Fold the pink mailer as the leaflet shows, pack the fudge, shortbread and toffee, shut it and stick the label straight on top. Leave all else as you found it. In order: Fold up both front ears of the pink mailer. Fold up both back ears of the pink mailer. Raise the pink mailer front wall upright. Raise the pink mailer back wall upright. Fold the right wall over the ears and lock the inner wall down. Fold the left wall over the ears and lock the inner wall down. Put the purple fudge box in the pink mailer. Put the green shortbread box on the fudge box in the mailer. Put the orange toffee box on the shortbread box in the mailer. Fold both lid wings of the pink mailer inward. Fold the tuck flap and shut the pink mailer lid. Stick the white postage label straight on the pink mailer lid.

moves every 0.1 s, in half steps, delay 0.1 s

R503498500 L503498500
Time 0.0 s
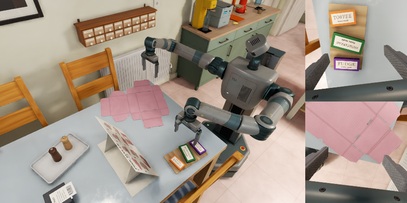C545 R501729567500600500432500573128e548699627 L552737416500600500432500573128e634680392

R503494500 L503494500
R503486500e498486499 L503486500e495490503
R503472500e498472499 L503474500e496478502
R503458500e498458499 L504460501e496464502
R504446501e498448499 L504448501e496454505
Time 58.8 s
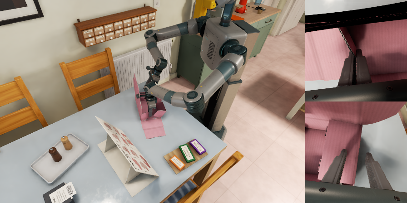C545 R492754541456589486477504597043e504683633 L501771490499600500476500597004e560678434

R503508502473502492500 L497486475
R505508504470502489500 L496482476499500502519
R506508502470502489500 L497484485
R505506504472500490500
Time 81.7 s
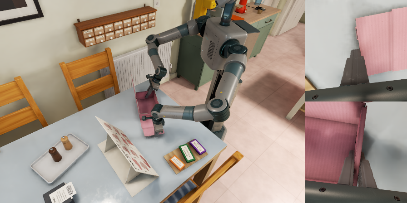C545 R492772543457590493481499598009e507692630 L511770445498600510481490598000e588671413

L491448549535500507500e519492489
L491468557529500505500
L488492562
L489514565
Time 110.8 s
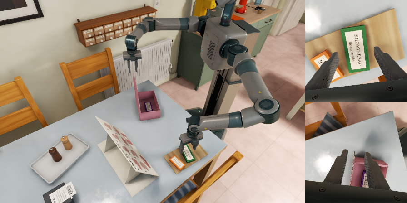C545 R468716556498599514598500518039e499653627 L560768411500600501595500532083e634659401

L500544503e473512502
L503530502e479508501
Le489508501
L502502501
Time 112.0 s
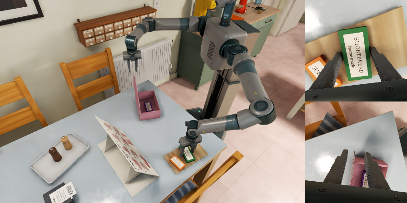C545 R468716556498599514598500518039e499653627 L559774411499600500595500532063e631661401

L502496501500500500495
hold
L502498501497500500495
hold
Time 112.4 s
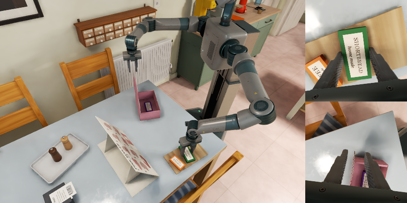C545 R468716556498599514598500518039e499653627 L559774411500600500595500532058e631661401

hold
L502498501500500500500
L502498501500500500505
hold
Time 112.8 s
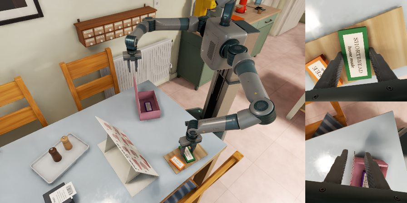C545 R468716556498599514598500518039e499653627 L559774411500600500595500533058e631661401

hold
L500460503
L501422506
L493398515
L486402530500502500500
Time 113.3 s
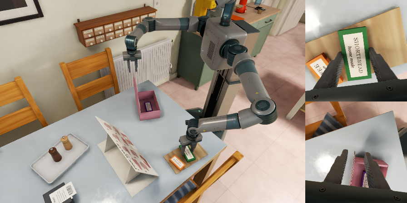C545 R468716556498599514598499518039e499653627 L559767411499600500595501533058e635658401

L469426557
L455450582501504498500
L439470605501504498500e416500502
L432480617500506500500e393504509
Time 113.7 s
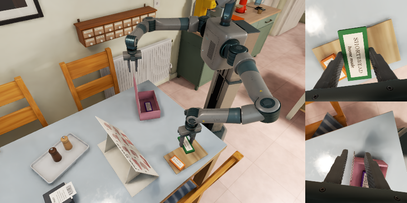C545 R468716556498599514598500518039e499653627 L554755421500600500595500531058e629657401

L428484625e385500513
L430486626500506500500
L430488626
L428488625502506501500
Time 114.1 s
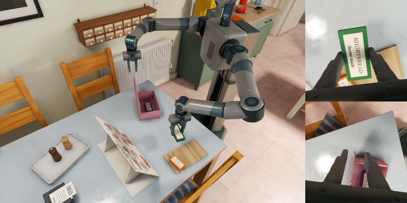C545 R468716556498599514598500518039e499654627 L542753441500600499596500528058e610658403

L427488626
L428488625502504501500
L429488627500504500500e370504557
L430488626500506500500
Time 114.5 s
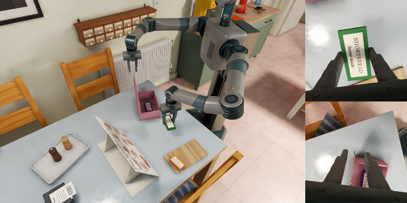C545 R468716556498599514598500518039e499654627 L529751462500600500597500526058e589660411

L429486627
L428488625500504500500
L429488627502504501500
L428488625502506501500e391508592
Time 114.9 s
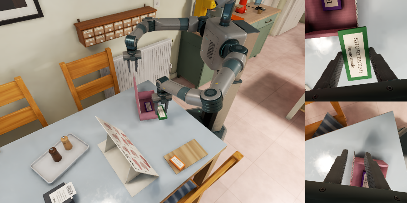C545 R468716556498599514598500518039e499653627 L516750483500600500597500523058e568661423

L430488626e396504598
L430488623500506500500e402500601
L435494617
L442506602500504503500
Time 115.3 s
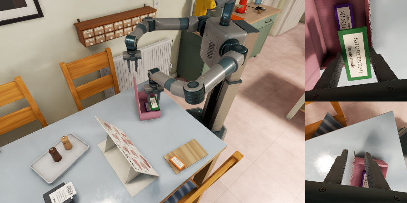C545 R468716556498599514598500518039e499654627 L504748504501600500598499520058e551661440

L461530568500502503500
L483558535
L497578510
L502582501
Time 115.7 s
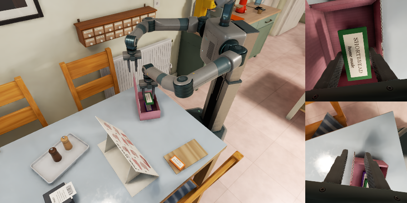C545 R468716557498599514598500518039e499654627 L497755515500600500598500519058e545667449

L503574500e500546516
L501562498e499534514
L502548501
L502538501
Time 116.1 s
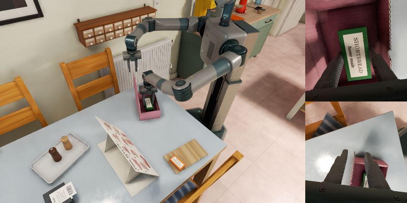C545 R468716557498599514598500518039e499653627 L497767515500600500598500519058e546673451

L502522501
hold
hold
hold
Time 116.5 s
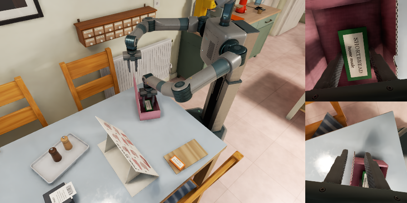C545 R468716557498599514598500518039e499653627 L497771515500600500598500519058e546675451

hold
hold
L504500498
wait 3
L503500500500500500516
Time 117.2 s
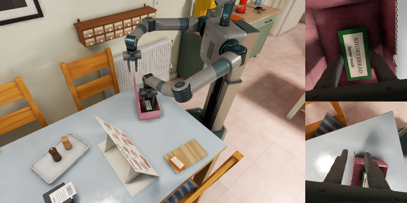C545 R468716557498599514598500518039e499653627 L497771515500600500598500519058e546675451

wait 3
L502498501
hold
L502492501
L502454501
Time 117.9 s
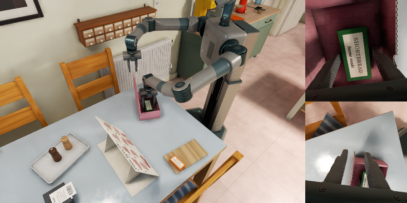C545 R468716557498599514598500518039e499653627 L498771515500600500598500519074e546675451

L502410501
L502376501
L505372494e501426480
L516402464500496500500
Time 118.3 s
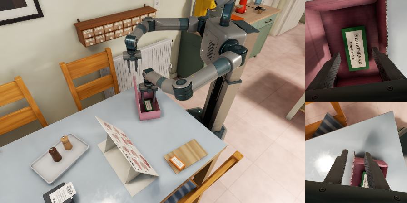C545 R468716557498599514598500518039e499653627 L498755515499600500598501519074e546666448

L529440428500492500500
L542478396498486499500
L548494379501484498500
L550502373500484500500e582494414
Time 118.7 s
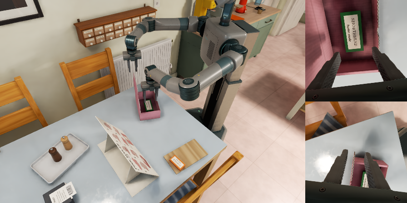C545 R468716557498599514598500518039e499653627 L503747500499600500597501525074e555661435

L551504372500484500500e587492416
L550504373498484499500
L548502372498484499500
L548502372498484499500
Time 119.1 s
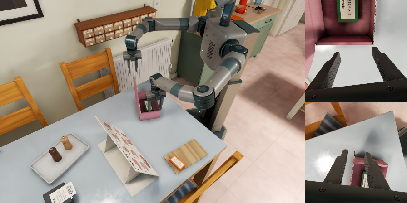C545 R468716556498599514598500518039e499654627 L511748479499600500594501534074e571659421

L550504373500484500497
L550504373500484500497e594496447
L550504373500484500500e592490453
L550502373498484499500
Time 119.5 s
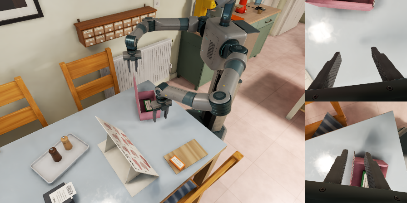C545 R468716556498599514598500518039e499653627 L519749457499600501590500543071e588659411

L550502373498484499500
L550502373498484499500
L550502373500484500500
L550502373500484500500
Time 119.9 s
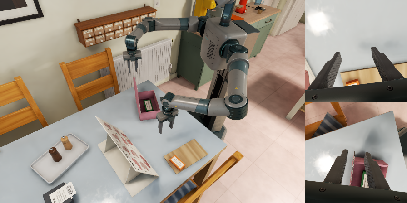C545 R468716556498599514598500518039e499653627 L528750435500600500586500551071e604658405

L550502373500484500500
L549502375497484500500e562492486
L549502375497484500500
L547504377497484500500
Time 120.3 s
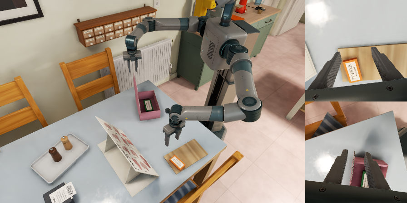C545 R468716556498599514598500518039e499654627 L536751413500600500581500559071e617657402

L545512383500484500500
L536542411500488500500
L522568443
L513562474
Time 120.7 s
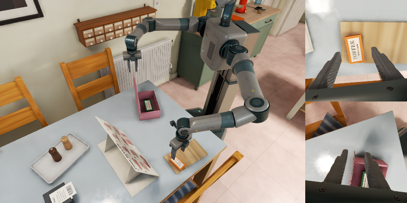C545 R468716556498599514598500518039e499654627 L542757396500600501576499565071e622659401

hold
L502508501
hold
hold
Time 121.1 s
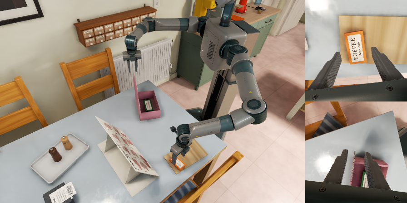C545 R468716556498599514598500518039e499654627 L543762395500600500576500565071e621660401

hold
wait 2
L499496504
hold
hold
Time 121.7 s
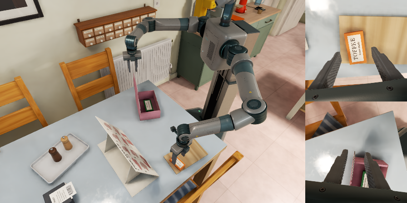C545 R468716556498599514598500518039e499654627 L543762395500600500576500565071e621660401

hold
hold
L502512501
L502528501
L502542501
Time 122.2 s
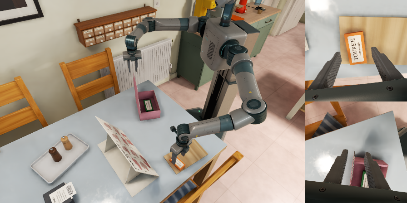C545 R468716556498599514598500518039e499654627 L542763395500600500576500565071e620661402

L502546501
L502546501e475514506
L503542502
L502528504
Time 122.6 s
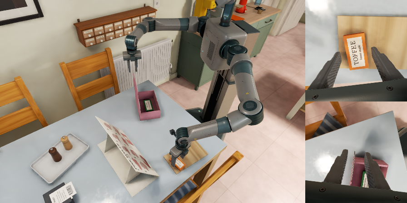C545 R468716556498599514598500518039e499653627 L542771395500600501576500565071e617663402

hold
L502502501
L502498501499498502495
hold
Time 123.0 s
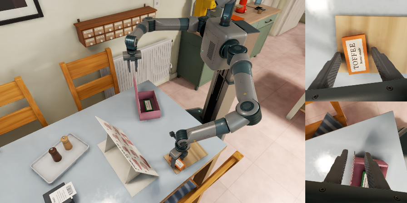C545 R468716556498599514598500518039e499654627 L542774395500600500576500565071e617664402

L503498502500500500495
L503498502500500500495
L502498501500500500495
L502496501500500500495
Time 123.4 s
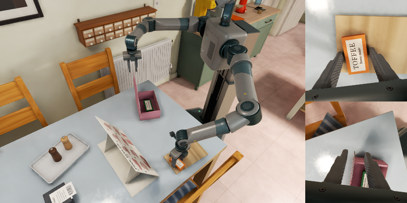C545 R468716556498599514598500518039e499654627 L542774395499600500576500565058e617664402

L502496501500500500495
L500496503500500500495
L500496503500500500495
L500496503500500500495
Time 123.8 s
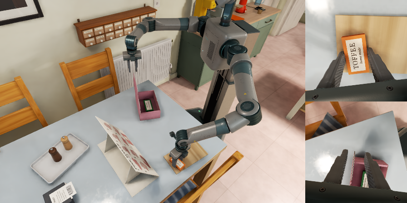C545 R468716556498599514598500518039e499654627 L542774395500600500576500565050e617664402

hold
hold
L503496502500500500495
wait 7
L502460501
L502424504
